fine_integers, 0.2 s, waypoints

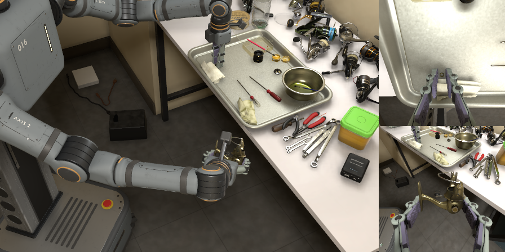R 642 17 87, 0 81 -58, 100 -1 -1, 80. L 478 495 21, -1 1 -100, 71 -71 -1, 16. Camera 792 -751 1037, -22 65 -73, 95 31 -1
64176,1653,8685,-16609,-16311,-8426,8028,47844,49507,2053,-28939,-12009,34,1642

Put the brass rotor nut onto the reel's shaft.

64161,1542,8723,-16596,-16303,-8447,7393,47807,49522,2065,-29002,-11891,86,832
